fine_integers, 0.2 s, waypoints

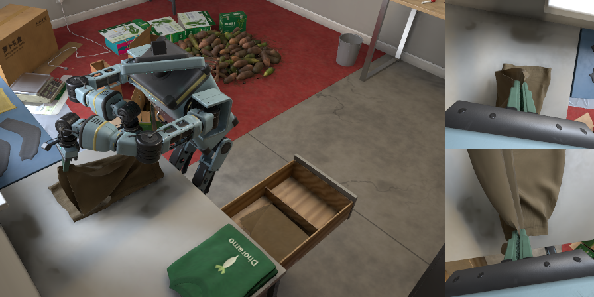R 327 61 347, 4 0 -100, 3 -100 0, 3. L 625 47 422, 28 -7 -96, -13 -99 3, 4. Base. Camera 913 1280 1558, -50 -54 -68, -75 66 2
32682,6082,34705,-31380,-442,-604,334,62498,4726,42219,30538,-1901,4394,352,0,0,0

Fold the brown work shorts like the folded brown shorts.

32710,4259,33897,-31381,105,-457,139,62827,2217,41140,30394,-1913,4574,0,0,8,0
